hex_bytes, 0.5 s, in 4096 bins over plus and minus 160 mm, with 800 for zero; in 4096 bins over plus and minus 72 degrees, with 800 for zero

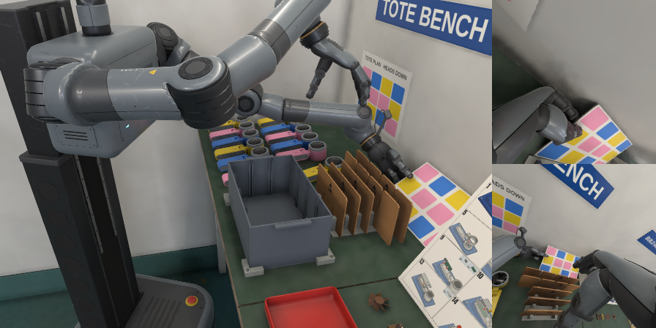R 209 295 830, 0 100 0, 98 0 -22, 96, tips 17 -13 122, 29 106 124, 6 107 125, -18 107 121. L 463 562 895, 26 8 -96, -58 -78 -22, 1, tips 17 -37 124, 24 -55 125, 6 -54 125, -13 -40 67. Base. Camera 1403, 0 50 87, 100 1 0

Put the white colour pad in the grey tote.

800800800800800800000800800800800800800800800800800800800850891802800800800FED83769673A7F08957A18008AA7918007FF7C0800800800
